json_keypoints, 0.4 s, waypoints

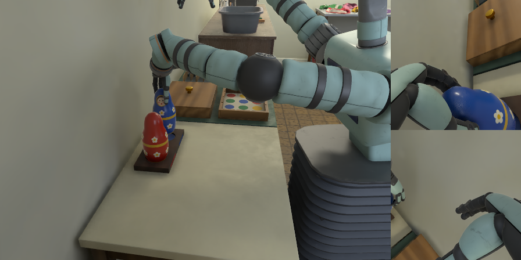R 533 -226 404, 0 0 -100, 100 0 0, 81, tips 13 -10 103, 18 89 104, 3 90 105. L 642 -81 156, 0 0 -100, -43 90 0, 46, tips 12 -9 105, 20 -67 105, 5 -68 106. Base. Camera 531 755 508, 1 -87 -49, -100 -1 -1
{"right": {"points": [533.2, -226.0, 524.1, 483.2, -225.7, 404.0, 583.8, -225.7, 404.2], "thumb": [12.6, -10.3, 103.3], "index": [17.8, 89.0, 104.3], "middle": [3.4, 89.6, 105.3]}, "left": {"points": [642.2, -80.2, 276.4, 627.5, -50.8, 156.3, 655.8, -110.6, 156.4], "thumb": [11.9, -8.6, 104.5], "index": [19.6, -67.0, 105.3], "middle": [4.7, -67.7, 105.6]}, "base": [0.0, 0.0, 0.000]}

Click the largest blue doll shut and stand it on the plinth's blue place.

{"right": {"points": [533.1, -225.6, 524.1, 483.1, -225.5, 404.0, 583.7, -225.5, 404.2]}, "left": {"points": [642.5, -79.3, 275.1, 630.7, -56.4, 155.0, 652.8, -103.1, 155.1], "thumb": [13.1, -32.7, 100.5], "index": [19.0, -53.8, 103.5], "middle": [4.7, -56.7, 103.2]}, "base": [0.0, -0.1, 0.000]}
